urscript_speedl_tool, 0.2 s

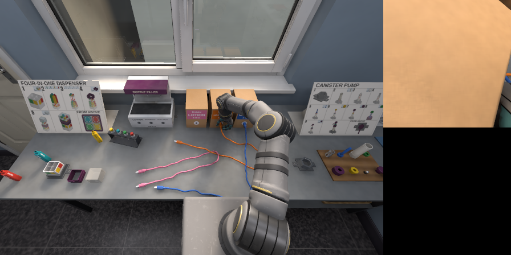R 169 725 576, -42 89 16, 88 44 -16, 30, tips 13 18 105, 20 61 105, 6 61 105. Base. Head 0 52. Camera 773, 0 79 61, 100 0 0

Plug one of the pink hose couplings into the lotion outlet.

speedl(in_tool([-0.037, 0.005, -0.090, 0.00, 0.00, 0.00]), a=5)
rq_move(159)
set_thumb([0.000, 0.000, 0.000])
set_index([0.000, 0.000, 0.000])
set_middle([0.000, 0.000, 0.000])
set_base([-0.002, 0.000, 0.00])
set_head([0.00, 0.00])
